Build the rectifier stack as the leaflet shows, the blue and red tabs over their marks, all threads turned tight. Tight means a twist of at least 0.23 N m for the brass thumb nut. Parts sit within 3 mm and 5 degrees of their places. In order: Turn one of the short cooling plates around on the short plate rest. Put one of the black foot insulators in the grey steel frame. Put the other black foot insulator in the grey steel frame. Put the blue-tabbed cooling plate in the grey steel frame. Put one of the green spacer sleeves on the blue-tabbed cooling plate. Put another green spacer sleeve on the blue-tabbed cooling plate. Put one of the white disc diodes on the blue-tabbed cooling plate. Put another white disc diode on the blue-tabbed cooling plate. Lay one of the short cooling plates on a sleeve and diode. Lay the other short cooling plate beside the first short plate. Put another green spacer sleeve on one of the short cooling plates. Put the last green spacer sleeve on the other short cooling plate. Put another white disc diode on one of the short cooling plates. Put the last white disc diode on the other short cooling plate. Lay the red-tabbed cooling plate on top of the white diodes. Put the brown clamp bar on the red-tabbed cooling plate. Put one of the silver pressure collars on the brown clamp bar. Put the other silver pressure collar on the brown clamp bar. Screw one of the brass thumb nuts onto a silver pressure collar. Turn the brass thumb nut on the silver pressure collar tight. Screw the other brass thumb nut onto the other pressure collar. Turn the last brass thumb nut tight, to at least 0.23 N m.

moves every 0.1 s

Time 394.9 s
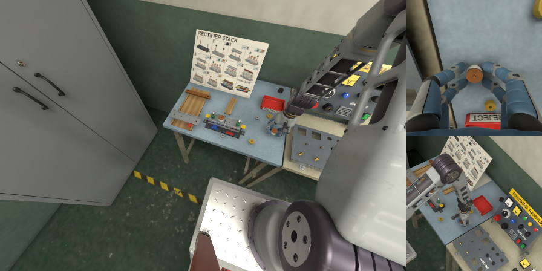C561 R597666348500600500407500537027t519479647i518522647m482522646r482479647e586514319

Rt500510500i500490500m500491500r500510500
Rt500505500i500495500m500490500r500506500
Rt500505500i500495500m500495500r500506500
Rt500501500i500498500r500501500
Rt500505498i500492497m500495497r500508497
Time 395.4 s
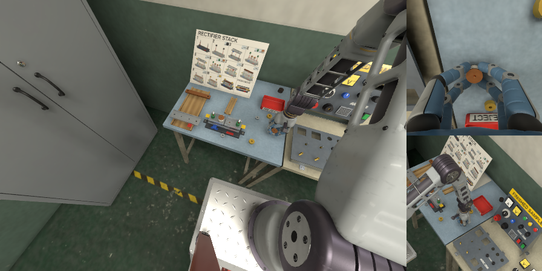C561 R597666348500600500407500537012t519487647i518515647m482514647r482487647e586514319

Rt500509496i500487495m500488495r500513494
Rt500511495i500485493m500486493r500516493
Ri500486494m500487494
R500493500t499510496i500486494m500487494r500513494
R500481500i500486494r500513494
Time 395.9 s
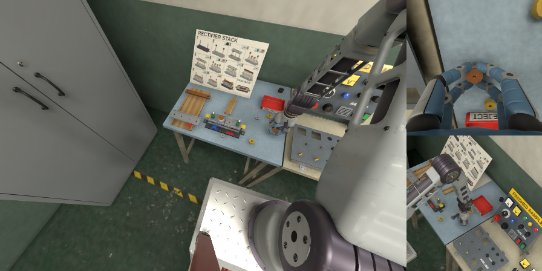C561 R597664348500600500407500537006t519490646i518511645m482510645r482491645e585513319

R497467500
R491456501r500514494
R480456503t499510495i500485493m500486494
R465464505
R453475507t499509495m500487494r500513494
